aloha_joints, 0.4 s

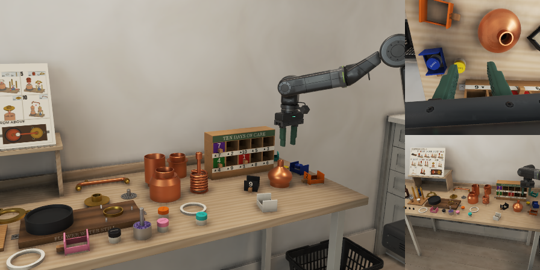R joints -40 31 71 0 77 -146, 504 281 155, 0 0 -100, -10 99 0, 42. Torso joints 312. Base. Camera -592 1153 506, 89 -40 -23, -42 -91 0
[-0.690, 0.544, 1.246, -0.005, 1.351, -2.552, 0.39, 0.312, 0.000, 0.000, 0.000]

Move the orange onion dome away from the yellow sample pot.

[-0.807, 0.580, 1.254, 0.001, 1.304, -2.425, 0.39, 0.312, 0.000, 0.000, 0.000]
